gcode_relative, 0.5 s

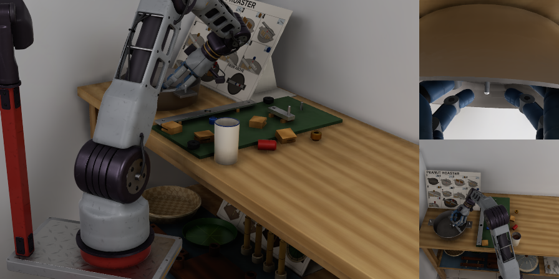R 884 46 45, 2 70 -71, -100 -4 -6, 37, tips 18 -26 147, 18 26 146, -18 26 147, -18 -27 146. Camera -901 -531 656, 89 23 -38, 26 -97 2

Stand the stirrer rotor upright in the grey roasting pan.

G91 G1 X0.2 Y0.4 Z-1.6 A0.0 B0.0 C0.0 S18.2
M100 (thumb) 0.0 10.6 0.0
M100 (index) 0.0 -10.1 -0.1
M100 (middle) 0.0 -10.2 0.0
M100 (ring) 0.0 9.7 0.0
